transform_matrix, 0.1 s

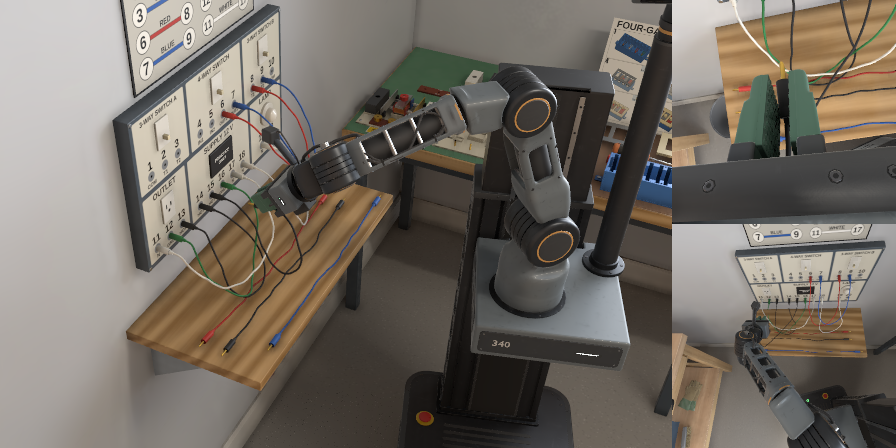R 189 -522 307, -28 -72 -64, -95 32 5, 11. Base. Camera 1388 -236 1213, -78 -10 -62, -15 99 3
matrix: -0.167 -0.946 -0.279 0.189 -0.620 0.321 -0.716 -0.522 0.766 0.054 -0.640 0.307; gripper: 0.011
base: 0.000 0.000 0.000

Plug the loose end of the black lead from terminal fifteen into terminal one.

matrix: -0.157 -0.956 -0.246 0.199 -0.575 0.291 -0.765 -0.566 0.803 0.022 -0.596 0.334; gripper: 0.000
